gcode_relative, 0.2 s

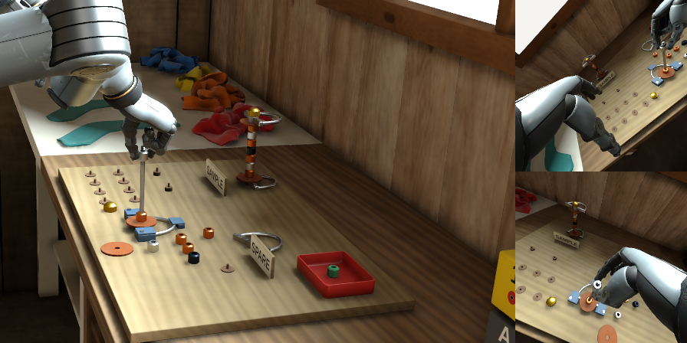R 519 44 168, -5 34 -94, 99 -7 -8, 5, tips 16 31 123, 25 60 125, 6 45 63, -13 42 57. L 441 300 240, -1 0 -100, -99 16 1, 96, tips 17 13 122, 29 -106 123, 6 -107 125, -18 -107 121. Base. Camera 116 -1359 630, 39 87 -32, 92 -39 7

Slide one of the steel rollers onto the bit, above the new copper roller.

T1 G91 G1 X-0.5 Y0.9 Z-37.2 A0.0 B0.0 C0.0 S0.0
